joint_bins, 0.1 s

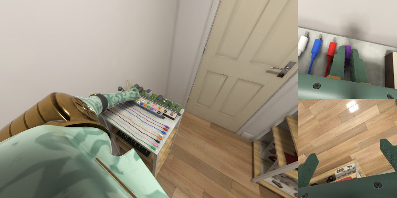R joints 17 140 -10 122 162 -87 39, 294 -399 420, 0 0 -100, 0 100 0, 110. L joints 25 53 -32 53 39 -90 -45, 338 723 16, -21 73 -65, 97 26 -2, 11. Torso joints 417. Base. Head 50 42. Camera 94 64 621, 48 57 -67, 77 -64 0

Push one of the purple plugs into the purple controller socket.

128 128 128 128 128 128 128 255 122 135 137 145 137 114 141 0 128 128 128 128 128 128
